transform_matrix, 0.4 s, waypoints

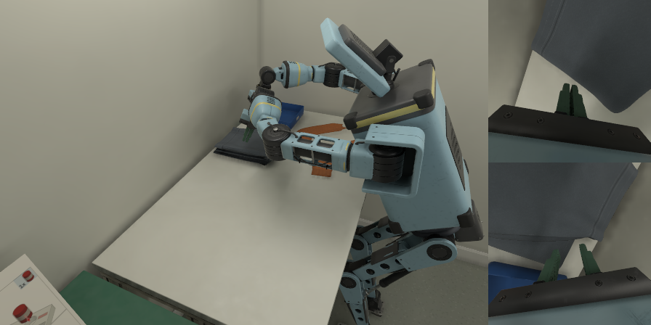R 689 -237 114, 22 17 -96, 74 61 28, 38. L 634 -17 114, 34 12 -93, -89 -28 -36, 3. Base. Camera 67 1147 839, 37 -75 -55, -90 -43 -2
right matrix: -0.631 0.744 0.221 0.689 0.776 0.606 0.173 -0.237 -0.006 0.280 -0.960 0.114; gripper: 0.038
left matrix: 0.306 -0.889 0.340 0.634 -0.952 -0.282 0.118 -0.017 -0.009 -0.360 -0.933 0.114; gripper: 0.003
base: 0.000 0.000 0.000

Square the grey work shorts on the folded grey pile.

right matrix: -0.829 0.555 0.071 0.656 0.560 0.825 0.084 -0.251 -0.012 0.110 -0.994 0.113; gripper: 0.046
left matrix: 0.422 -0.895 0.144 0.574 -0.907 -0.417 0.065 -0.016 0.002 -0.158 -0.987 0.104; gripper: 0.007
